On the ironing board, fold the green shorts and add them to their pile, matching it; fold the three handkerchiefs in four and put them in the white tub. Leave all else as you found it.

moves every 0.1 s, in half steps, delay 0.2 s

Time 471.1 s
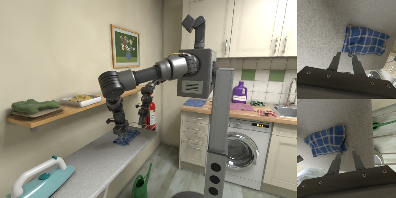C513 R483622554474594477537532587036e528528618 L456623494501595532545471585036e460521421

R500500500
hold
R500500500
L501498502
R501506494503500498491 L505504504496500501491
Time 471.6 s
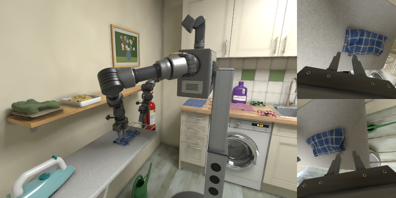C513 R483620556475594478537531588036e528526619 L455622493499595531545473585036e460520421

R496518481511500492500 L509516506488500501500
R492530471515502487482 L512526506484498502484
R491532470514502485500 L510528507482498503500
R493532473515502487482 L510528507482498503482
R495530479515502487500 L511528509481498504500
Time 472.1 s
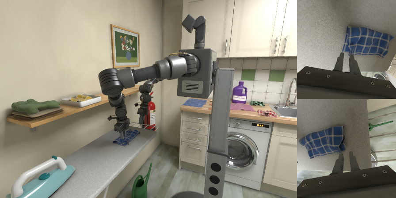C513 R482626551483597486540520590018e522528606 L457626495498598521545482588018e457522430

R497528482515502487500 L514528510480498502500
R496528483515502487500 L513526511480498502500
R494530485512502489500 L510526510487498502500
R494530487 L507528510494500502500
R495528486503500498500 L507528507
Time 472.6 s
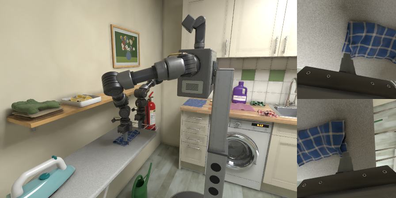C513 R481634546494600499543503590000e517532586 L460633498496600505543497590000e456526446

R494522487 L508522511
R494518485 L506518513
R492516486500500503500 L506518513
R494514487e506518484 L505516511
R496512491e506520488 L504510509
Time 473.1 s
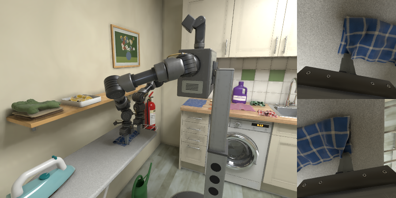C513 R479640542495600501543502590000e517537578 L462640500496600504543498590000e457531451

R498506494e504514492 L502504503
R500502500500500500500 L500502500
R502504503 L498502497
R503504508 L495502493
R504502512 L492502489
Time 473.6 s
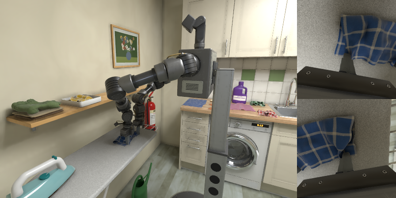C513 R478641541494600501543502590000e518539577 L462641501496600504543498590000e457532452

R505502518 L490502485
R508502521 L488502484
R508502526 L488502479
R508502521 L489502481e497492490
R504502512
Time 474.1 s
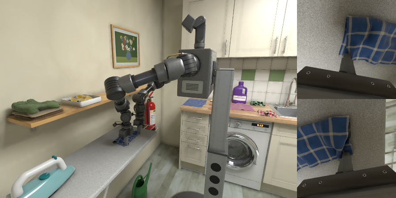C513 R480641545494600500543502590000e519539582 L460641498496600504543498590000e457532448

hold
hold
R503470515496500505512 L496472501503500500512
R504436527492500513520 L492444503506500501520
R506416533490498517500 L493430507508500501500
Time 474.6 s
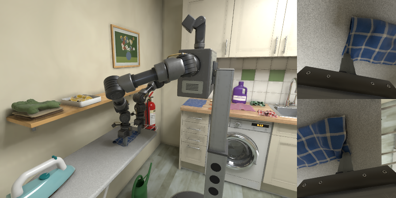C513 R481639547493600500543503590000e519538587 L459639496496600505543498590000e457530447

R508422529490498514500 L497434510508500501500
R505448518494498509500 L498458504
R501482504497500502500 L500486500
L498500497
hold
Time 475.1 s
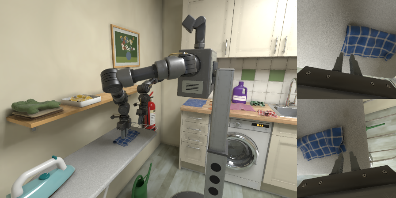C513 R482624553483598493541514590020e521529605 L458626498494599510543494590020e455522441

R500500500
hold
hold
hold
hold
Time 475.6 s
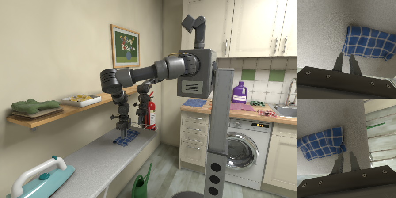C513 R482624552483598493541514590020e521529605 L457626497495599510543493590020e455521441

hold
hold
R500500500 L501500502
hold
R500500500
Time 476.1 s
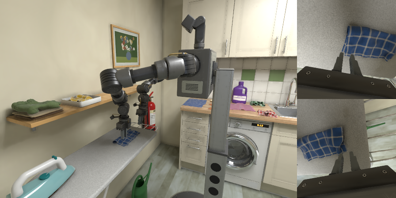C513 R481624552483598493541514590020e521529604 L457626497495599510543493590020e455522441

hold
hold
R510486527500500503504 L502490523502500499505
R521472554500500507508 L505480545504500499510
R526464565500500507500e528466568 L507478559
R525464563499500506504 L511482561503502500514
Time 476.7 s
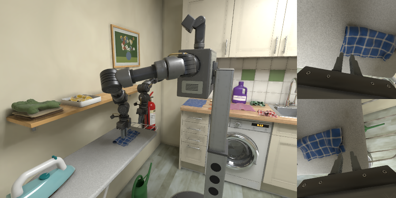C513 R483621558481598493541514590028e524527611 L457624502495599512543492590021e455521444

R523466560501498504500 L508486560
R521466554502498506504 L509490555504500499505
R520464549502500506500 L510492556e502496548
R520466549501500504500 L512496558e503498552
R521466551503500505500 L516500564e507502569
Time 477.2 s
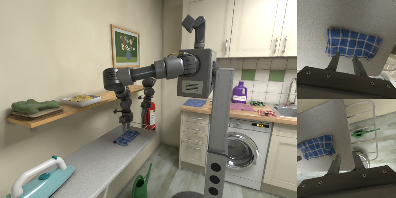C513 R489612573475597493539516590036e532519627 L460621517496599514544489589040e454521456

R521464551508502504500 L520504569494498502500e513506581
R519464548510502503500 L520508574491496501500e521510595
R517464544510502503500 L521514575491496501503
R517464542510502503500 L521518571491498501500
R518464539508502501500 L521518564490498503500
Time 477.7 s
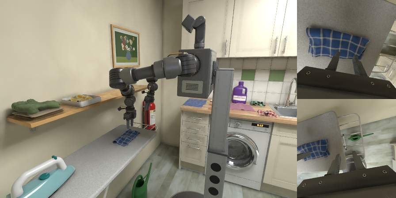C513 R494602586471596499540512591036e539511636 L464623536495599509542494591042e458523479

R515466536508502501500 L517520552491496504500
R514470530510502503500 L513522540492496503500
R512472524510502503500 L507524524
R508474519508502501500 L506526515498500501500
R506476513506502501500 L503530508
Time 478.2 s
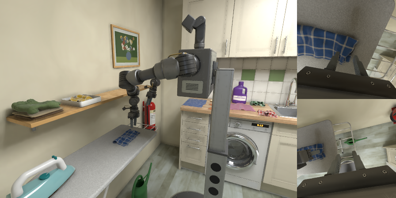C513 R498593596469595508541506591036e543503640 L468629549493600501540502592043e467527497

R505480511506502501500 L501530504
R503488508504500502500 L501520502
hold
hold
hold
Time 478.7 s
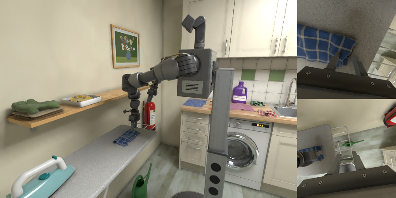C513 R499589598467594512542503591036e544500641 L469634551493600501540502592043e470532499

hold
L500500500
hold
R502498499
hold
hold
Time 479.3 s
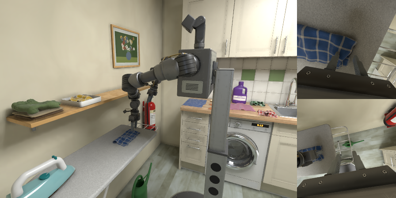C513 R499589598467594512542503591036e544500641 L469634551493600501540502592043e470532499

R499500498
hold
L499510498
L499528498
L500534497
L500526497
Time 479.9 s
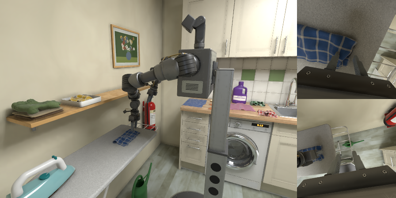C513 R499589598467594512542503591036e543500641 L468636551493600501540502592043e471533500

L499514498
L500508500
L500506500
hold
hold
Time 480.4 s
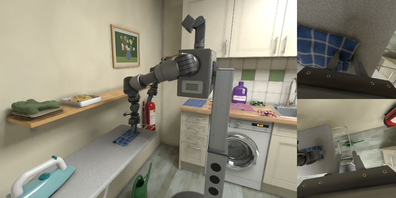C513 R499589598467594512542503591036e543500641 L468641550493600501540502592043e472536500

L500502500500500500496
hold
hold
hold
L500502500502500499495
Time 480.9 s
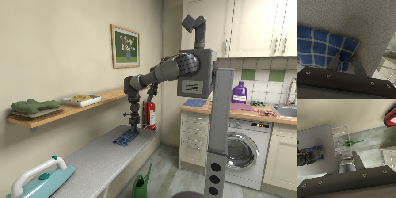C513 R499589598467594512542503591036e543500641 L468641550492600501540502592039e473536500

hold
L500502500500500500496
L500502497
L500502497500500500495
L498502497
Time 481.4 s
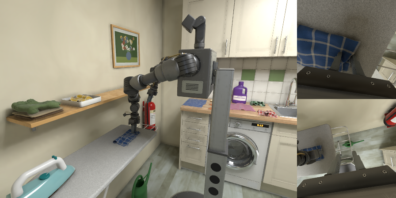C513 R499589598467594512542503591036e543500641 L468641550492600501540502592030e472536500

L498502497502500499496
L498502494
L498502494500500500495
L497502495
L497502495500500500496
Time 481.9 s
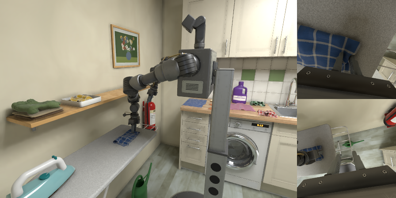C513 R499589598467594512542503591036e543500641 L468641549493600501540502592017e472536499

L495502493
L497502492500500500494
L495502489500500500494
L495504489500500500495
hold
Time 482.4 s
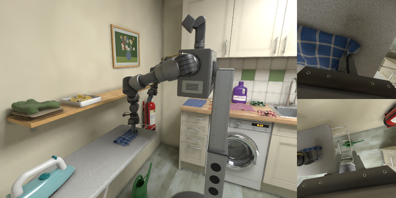C513 R499589598467594512542503591036e543500641 L467641548493600501540502592004e471536498

hold
hold
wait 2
L497480492511502495500
L495456489525502490500
L492446486531502485500
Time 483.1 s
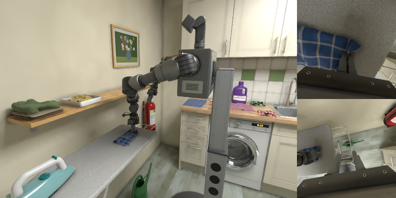C513 R499589598467594511542504591036e543500641 L467640547494600504540499592002e468535494

L492450481531502485500
L492454479531502485500e464480398
L490458475533502484500
L486462470533504484500
L484468467530502486500
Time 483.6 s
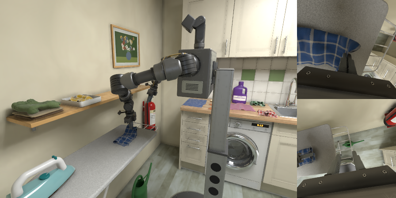C513 R499589598467594512542503591036e543500641 L465627542507594532540468586002e457529466

L488480476519502492500
L495494489508500497500
hold
L502502503500500500500
hold
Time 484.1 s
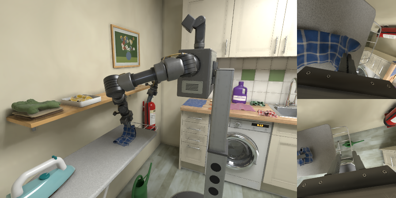C513 R499589597467594512542503591036e543500641 L462622537513588545538453580002e456529452

L500500500
hold
L496496491506500498500
L489488474519502492500
L484484460530502486500
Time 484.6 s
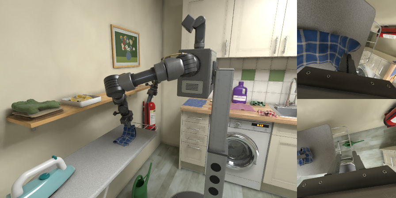C513 R499589598467594512542503591036e543500641 L462622536513587547538452579002e457529450

L479486453533502484500
L478494452531502485500
L479500453528502488500
L479508456525502490500
L480512458525502490500
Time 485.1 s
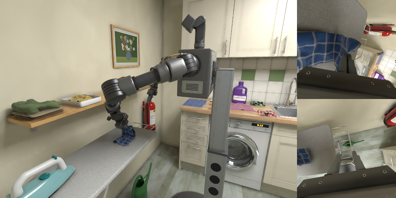C513 R499589597467594512542503591036e543500641 L457620524524570568532429562002e461534430

L481516459520502491500
L483520458511500495500
L485526464
L487532468502500499500
L490530475
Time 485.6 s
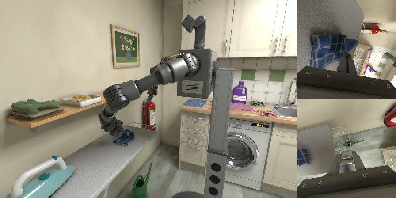C513 R499589598467594512542503591036e543500641 L452625514529558576529419551002e465539424

L495516489
hold
hold
hold
hold
L497516492
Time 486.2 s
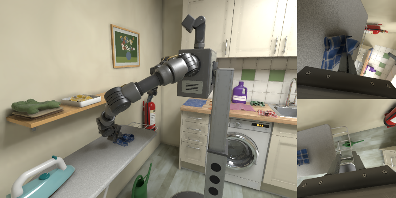C513 R499589598467594512542503591036e543500641 L451629510529558576528418551002e466542424

L496530483
L496530483
L496520488500500500510
L500510493
hold
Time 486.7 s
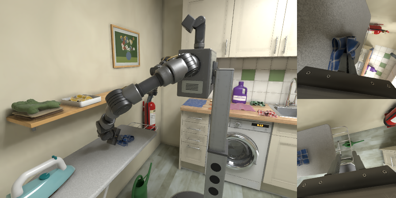C513 R499589598467594512542503591036e543500641 L450634507529557576528418550002e467545426

hold
L500498500500500500506
L498496501
L500496500
L500496500
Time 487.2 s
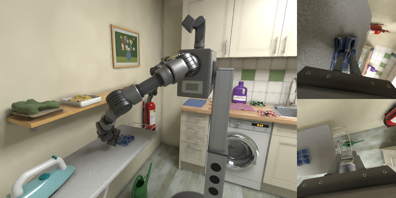C513 R499589598467594512542503591036e543500641 L450634507529557576528418550018e467545426

hold
hold
hold
L495498486
L489496474500500500504
L485492469
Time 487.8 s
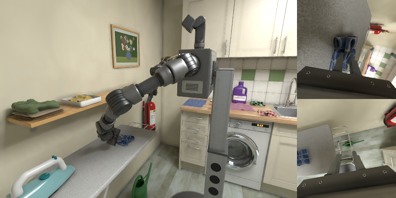C513 R499589598467594512542503591036e543500641 L450634507529557576528418550018e467544425

L488490472498500501506
L490486475491500504500
L491482477483498507503
L491474480480498509500
L492470479480498509503e487446482
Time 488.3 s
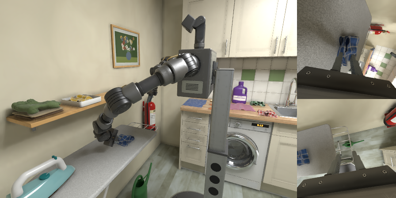C513 R499589598467594512542503591036e543500641 L446631499528561574530421554027e466539420

L491466480480500509500
L492466481480500509500
L496478491487500506500
L499492496
hold
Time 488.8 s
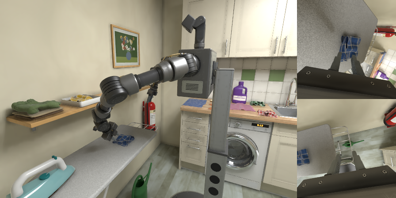C513 R499589598467594512542503591036e543500641 L444623494521576562535435568030e463526416

hold
hold
hold
L508492519488498504500
L515484536477498509504
L520482542474498511500
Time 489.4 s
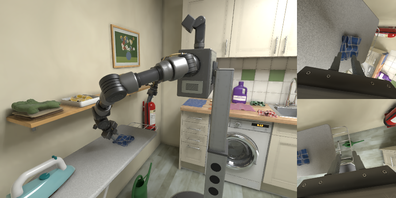C513 R499589598467594512542503591036e543500641 L444623494520577560535437569030e463525417

L522486541472498512506
L519492541472498512500
L519494541474498511500
L519498538474498511500
L519498541472498512500
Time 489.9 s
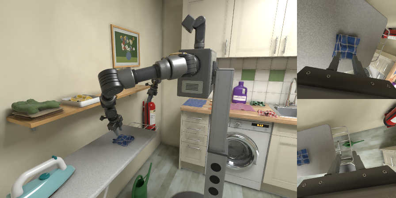C513 R499589598467594512542503591036e543500641 L449619505511591540539459583036e457520430

L521502544475500513500
L522508548476500512503
L523516550478498511500e500500610
L522522548478498511500
L517528537477498509500
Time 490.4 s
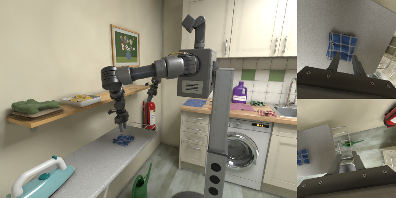C513 R499589598467594512542503591036e543500641 L455620517500598518541484590036e454519456

L513534525477498509500
L506544513
L503550505495500503500
L500532497
L500512497
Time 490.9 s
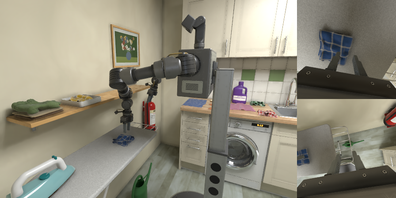C513 R499589598467594511542503591036e543500641 L458630524493600501540502592039e458525475

hold
hold
L502514499
L499528496
L499534496
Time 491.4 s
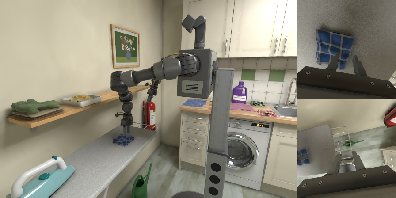C513 R499589598467594512542503591036e543500641 L458633524493600501540502592039e459527475

L498530497
L499522496
L499514496500500500497
L499506498500500500505
L499502498500500500490
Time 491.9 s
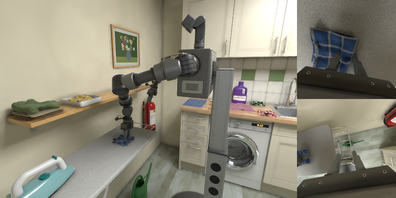C513 R499589598467594512542503591036e543500641 L457640523493600501540502592039e460532476

L499502498502500499497
L499502496502500499497
L499502496
L499502496500500500494
L498502494
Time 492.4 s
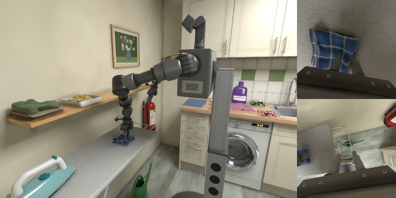C513 R499589598467594512542503591036e543500641 L457641523493600501540501592028e460532475

L498502494500500500496
hold
L498502497500500500496
L497502495
L498502494500500500492
